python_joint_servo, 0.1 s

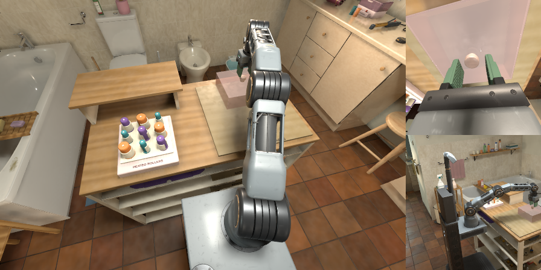R joints 18 54 42 2 79 -20, 661 -189 137, 10 1 -100, 3 -100 -1, 46. Torso joints 443. Base. Camera 11 152 620, 56 -12 -82, -20 -98 0
arm.servo_j([0.316, 0.945, 0.724, 0.041, 1.383, -0.353])
arm.gripper.move(0.046)
torso.move(0.443)
base.move(0.000, 0.000, 0.000)

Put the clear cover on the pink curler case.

arm.servo_j([0.311, 0.921, 0.801, 0.043, 1.322, -0.359])
